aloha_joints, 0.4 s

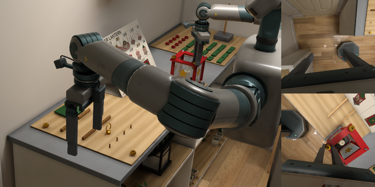R joints 77 95 -81 105 -90 86 155, 404 -639 196, 0 0 -100, 58 -82 0, 26. L joints -7 113 18 117 115 -89 32, 426 476 392, 0 0 -100, 0 -100 0, 128. Torso joints 778. Base. Camera -44 1377 1068, 30 -83 -47, -92 -38 8
[-0.122, 1.973, 0.320, 2.044, 2.009, -1.546, 0.558, 1.00, 1.352, 1.658, -1.420, 1.841, -1.569, 1.501, 2.709, 0.20, 0.778, 0.000, 0.000, 0.000]

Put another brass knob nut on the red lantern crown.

[-0.122, 1.973, 0.320, 2.044, 2.009, -1.546, 0.558, 1.00, 1.368, 1.658, -1.395, 1.848, -1.559, 1.541, 2.720, 0.30, 0.778, 0.000, 0.000, 0.000]
